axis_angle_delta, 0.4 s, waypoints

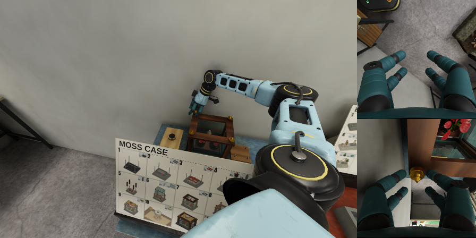R 509 -475 210, 25 23 -94, -68 74 0, 34, tips 19 -25 131, 19 25 131, -19 25 131, -19 -25 131. L 444 393 297, 1 0 -100, 10 100 0, 36, tips 19 26 131, 19 -26 131, -19 -26 131, -19 26 131. Base. Head -39 44. Camera 117 -52 698, 56 -45 -70, -62 -78 0

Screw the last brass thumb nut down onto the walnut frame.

right position: 0.1 0.1 0.0; rotation: 0.02 -0.30 -0.95 2.2; gripper: 1.4; thumb: 0.0 1.2 0.0; index: 0.0 -1.2 0.0; middle: 0.0 -1.2 0.0; ring: 0.0 1.2 0.0
left position: 0.0 0.0 0.0; rotation: -0.90 -0.44 -0.03 0.1; gripper: 3.6; thumb: 0.0 0.0 0.0; index: 0.0 0.0 0.0; middle: 0.0 0.0 0.0; ring: 0.0 0.0 0.0
base: 0.0 0.0 0.0
